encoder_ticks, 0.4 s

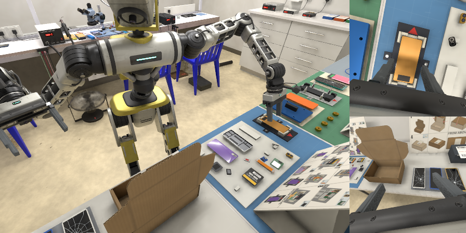R joints -30 35 74 143 -82 85 -20, 287 -358 250, 78 36 -52, 45 -89 5, 110. L joints 53 106 -80 110 -96 45 19, 322 527 56, 31 6 -95, 19 -98 0, 62. Torso joints 371. Base. Camera 766 -195 609, -71 33 -62, 42 91 0
1706,2446,2887,3675,1115,3010,1821,110,2651,3259,1139,3299,957,2558,2269,62,371,0,0,2048

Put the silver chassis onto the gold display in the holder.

1704,2440,2882,3676,1111,3008,1815,110,2695,3250,1127,3374,885,2603,2373,66,374,0,0,2048
